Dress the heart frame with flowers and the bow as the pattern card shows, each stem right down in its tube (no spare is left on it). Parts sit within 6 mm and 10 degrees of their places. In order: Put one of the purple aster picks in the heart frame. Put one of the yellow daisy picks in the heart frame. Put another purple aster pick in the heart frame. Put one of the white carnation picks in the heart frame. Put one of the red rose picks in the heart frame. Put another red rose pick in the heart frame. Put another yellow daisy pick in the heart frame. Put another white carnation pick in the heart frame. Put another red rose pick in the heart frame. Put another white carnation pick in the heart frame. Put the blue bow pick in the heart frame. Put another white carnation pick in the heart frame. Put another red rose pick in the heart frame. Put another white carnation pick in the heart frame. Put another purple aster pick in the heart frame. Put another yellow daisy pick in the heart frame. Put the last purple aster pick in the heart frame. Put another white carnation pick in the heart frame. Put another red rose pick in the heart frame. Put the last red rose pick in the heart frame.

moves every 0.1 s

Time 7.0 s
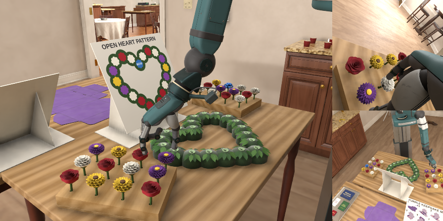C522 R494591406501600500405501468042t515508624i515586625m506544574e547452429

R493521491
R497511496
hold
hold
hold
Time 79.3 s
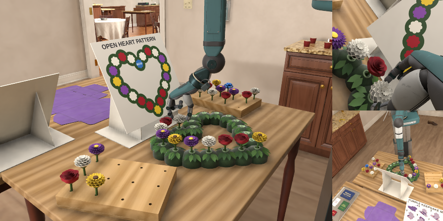C522 R511603489500600500405500530030t515515624i515575625m507544565e546462482

R501481501t500491500i500511500m500499504
R505478508500502500500t500494500i500509500m500500506
R511478517500505500500m500500506
R518483529500508500500m500500505
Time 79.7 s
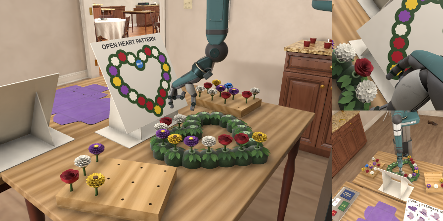C522 R514593494500600500406500535042t515508624i515585626m507544571e548453484

R525488540500511500500
R528493545500513500500
R528497546500513500500m500500501
R530500546500513500500
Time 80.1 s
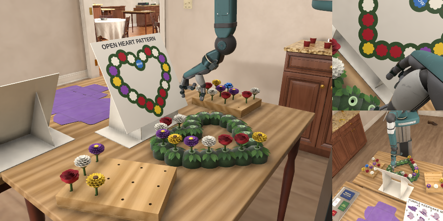C522 R526590513499600500415500552042t515508624i515585626m507544574e554450498

R530500547500513500500
R530500547500513499500
R530500548500513500500
R531500548501513500500
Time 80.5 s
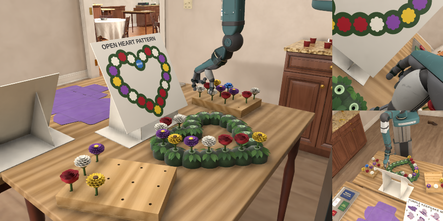C522 R538590533499600499427500569042t515508624i515585626m507544574e564450511

R531500546501512500500
R530500546500512499500
R530500547500512499500
R531500546500512500500
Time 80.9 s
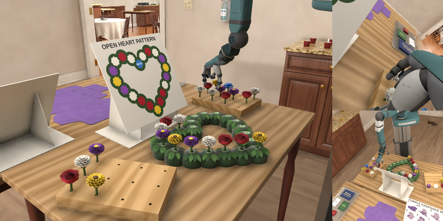C522 R551590553500600499441500581042t515508624i515585626m507544574e575450522

R531499546501511500500
R531499546501510500500
R531500545500510500500
R531500546500510500500
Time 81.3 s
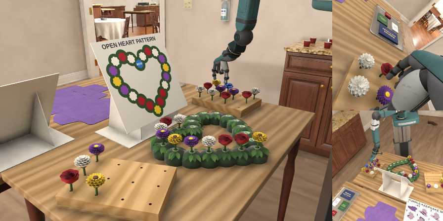C522 R563590572500600500455500589042t515508624i515585626m507544574e587452530

R530501546500510500500
R530504545501509500500
R529506542501508500500
R522508531500506500500
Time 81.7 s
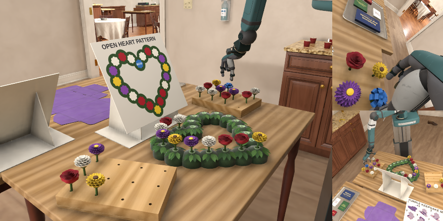C522 R575593591500600500467500594042t515508624i515586626m507544574e598456536

R514509519500503500500
R507505509501501500500
R503501503
hold
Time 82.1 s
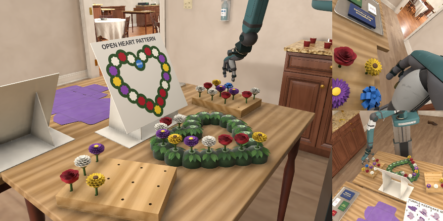C522 R578595594500600500469500595042t515508624i515586626m507544574e601460537

R501500500500500500500
hold
R500501500t501505500i500495500
R500509500
R499517500t500505500i500495500
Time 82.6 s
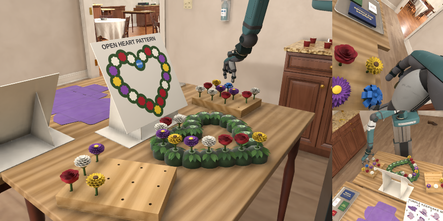C522 R578597594500600500469500595036t515512624i515581626m507544574e601462537

R499518500t500504500i500495500
R500516499t500504500i500495500
R500511499i500495500
R500505500t500504500i500495500
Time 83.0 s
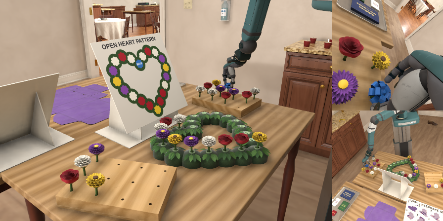C522 R578603594500600500469500595029t515516624i515575626m507544574e601469537

Rt500504500i500495500
Rt500500501i500499500
Rt500504500i500496499m500500499
Rt500506499i500494499m500500497
